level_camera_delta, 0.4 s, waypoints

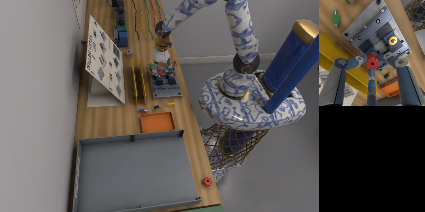R 60 810 855, 1 100 0, 49 0 -87, 28, tips 0 -21 145, 20 12 146, -19 11 146. Base. Camera 910, 6 79 61, 100 -7 0

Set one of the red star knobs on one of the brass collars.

R500514500501500500486t500520490i475483483m526485483 B500500500
